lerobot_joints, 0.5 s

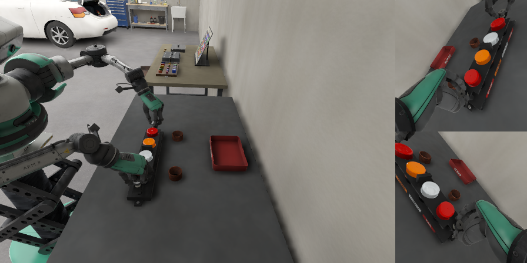R joints 121 62 -111 117 75 -53 39, 529 -173 84, 1 -1 -100, 92 38 0, 27, tips 14 26 124, 23 67 126, 6 68 125, -10 40 63, -22 39 57. L joints 111 64 -100 114 84 -52 18, 527 169 84, 0 0 -100, -82 58 0, 14, tips 19 -33 124, 24 -60 124, 6 -63 125, -10 -43 56, -22 -42 51. Torso joints 199. Base. Camera 690 -605 596, 5 81 -58, 100 -2 5
{"right_j1.pos": 121.1, "right_j2.pos": 62.1, "right_j3.pos": -110.7, "right_j4.pos": 116.9, "right_j5.pos": 74.8, "right_j6.pos": -53.0, "right_j7.pos": 38.8, "right_grip.pos": 28, "right_thumb_x.pos": 14.2, "right_thumb_y.pos": 26.1, "right_thumb_z.pos": 124.4, "right_index_x.pos": 23.4, "right_index_y.pos": 67.1, "right_index_z.pos": 125.5, "right_middle_x.pos": 6.2, "right_middle_y.pos": 68.1, "right_middle_z.pos": 125.2, "right_ring_x.pos": -9.5, "right_ring_y.pos": 40.2, "right_ring_z.pos": 62.8, "right_little_x.pos": -21.7, "right_little_y.pos": 39.4, "right_little_z.pos": 56.9, "left_j1.pos": 111.4, "left_j2.pos": 63.9, "left_j3.pos": -100.1, "left_j4.pos": 113.5, "left_j5.pos": 83.9, "left_j6.pos": -52.3, "left_j7.pos": 17.7, "left_grip.pos": 15, "left_thumb_x.pos": 19.0, "left_thumb_y.pos": -32.5, "left_thumb_z.pos": 123.7, "left_index_x.pos": 23.8, "left_index_y.pos": -60.3, "left_index_z.pos": 124.2, "left_middle_x.pos": 6.2, "left_middle_y.pos": -63.3, "left_middle_z.pos": 124.8, "left_ring_x.pos": -9.7, "left_ring_y.pos": -42.8, "left_ring_z.pos": 56.2, "left_little_x.pos": -21.9, "left_little_y.pos": -41.6, "left_little_z.pos": 51.1, "t1.pos": 199.3, "forward.pos": 0.0, "left.pos": 0.0, "turn_left.pos": 0.0}

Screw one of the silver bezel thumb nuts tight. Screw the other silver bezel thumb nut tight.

{"right_j1.pos": 122.5, "right_j2.pos": 62.5, "right_j3.pos": -112.4, "right_j4.pos": 115.5, "right_j5.pos": 79.9, "right_j6.pos": -49.7, "right_j7.pos": 30.0, "right_grip.pos": 2, "right_thumb_x.pos": 17.0, "right_thumb_y.pos": 48.8, "right_thumb_z.pos": 118.1, "right_index_x.pos": 22.6, "right_index_y.pos": 55.6, "right_index_z.pos": 122.6, "right_middle_x.pos": 5.4, "right_middle_y.pos": 58.2, "right_middle_z.pos": 121.7, "right_ring_x.pos": -9.6, "right_ring_y.pos": 40.5, "right_ring_z.pos": 63.8, "right_little_x.pos": -20.4, "right_little_y.pos": 38.9, "right_little_z.pos": 56.4, "left_j1.pos": 111.5, "left_j2.pos": 63.8, "left_j3.pos": -100.0, "left_j4.pos": 113.1, "left_j5.pos": 84.3, "left_j6.pos": -52.5, "left_j7.pos": 17.0, "left_grip.pos": 0, "left_thumb_x.pos": 7.2, "left_thumb_y.pos": -55.5, "left_thumb_z.pos": 113.7, "left_index_x.pos": 22.5, "left_index_y.pos": -53.4, "left_index_z.pos": 121.8, "left_middle_x.pos": 5.6, "left_middle_y.pos": -52.4, "left_middle_z.pos": 120.2, "left_ring_x.pos": -9.9, "left_ring_y.pos": -42.1, "left_ring_z.pos": 55.7, "left_little_x.pos": -21.3, "left_little_y.pos": -40.8, "left_little_z.pos": 51.7, "t1.pos": 198.6, "forward.pos": 0.0, "left.pos": 0.0, "turn_left.pos": 0.0}
